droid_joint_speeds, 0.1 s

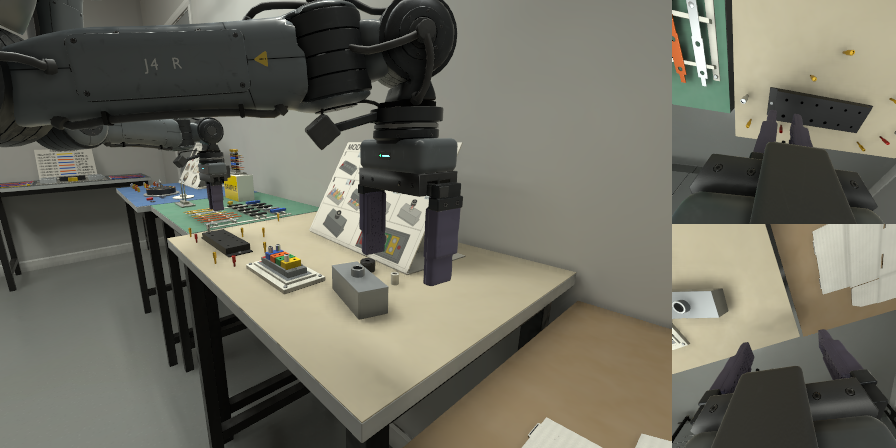R joints -21 -9 24 123 6 -101 -23, 268 -369 155, 0 0 -100, -14 -99 0, 94. L joints -10 -11 37 107 -40 -94 2, 311 369 96, 0 -1 -100, 1 -100 1, 22. Torso joints 670. Base. Camera 2 -600 280, 59 77 -25, 79 -61 -2

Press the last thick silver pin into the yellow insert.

[0.00, 0.00, 0.00, 0.00, 0.00, 0.00, 0.00, 0.00, 0.29, 0.23, 0.49, -0.42, -0.01, 0.10, -0.43, 0.77, 0.000, 0.000, 0.000, 0.00]
